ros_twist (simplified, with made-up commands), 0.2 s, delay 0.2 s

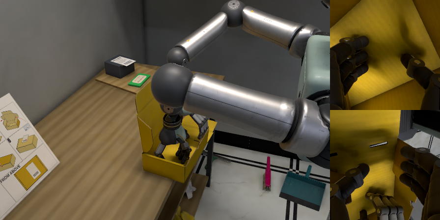R 459 -116 48, -39 16 -91, -92 3 40, 45, tips 0 -32 145, 23 30 147, 0 30 146, -23 29 146. L 501 17 20, 0 0 -100, 70 71 0, 47, tips 0 33 145, 23 -31 147, 0 -32 146, -23 -33 146. Base. Camera 201 864 799, 30 -79 -54, -94 -35 -2

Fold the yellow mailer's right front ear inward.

right_twist: {linear: {x: 0.021, y: -0.228, z: -0.019}, angular: {x: 0.66, y: -0.54, z: -0.16}}
right_gripper: {position: 0.046}
right_thumb: {thumb_x: 0.000, thumb_y: 0.000, thumb_z: 0.000}
right_index: {index_x: 0.000, index_y: 0.000, index_z: 0.000}
right_middle: {middle_x: 0.000, middle_y: -0.006, middle_z: 0.000}
right_ring: {ring_x: 0.000, ring_y: 0.000, ring_z: 0.000}
left_twist: {linear: {x: 0.000, y: -0.006, z: 0.000}, angular: {x: 0.00, y: 0.00, z: 0.00}}
left_gripper: {position: 0.048}
left_thumb: {thumb_x: 0.000, thumb_y: -0.012, thumb_z: -0.003}
left_index: {index_x: 0.000, index_y: 0.000, index_z: 0.000}
left_middle: {middle_x: 0.000, middle_y: 0.004, middle_z: -0.005}
left_ring: {ring_x: 0.000, ring_y: 0.005, ring_z: 0.000}
cmd_vel: {linear: {x: 0.000, y: 0.001}, angular: {z: 0.00}}
